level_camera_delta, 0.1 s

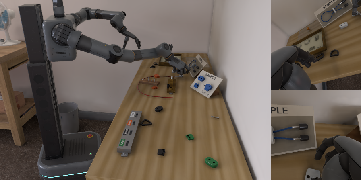R 306 567 1561, 21 91 37, 79 6 -61, 25, tips 17 18 107, 27 75 109, 6 44 75, -13 40 67. L -38 443 1807, 0 100 0, -98 0 -18, 96, tips 17 13 122, 29 -106 123, 6 -107 125, -18 -107 121. Base. Camera 592, -1 40 91, 100 2 0

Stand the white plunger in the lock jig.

R501514504500500500497t500501500i500499500m500500500r500500500 L500500500 B500500500
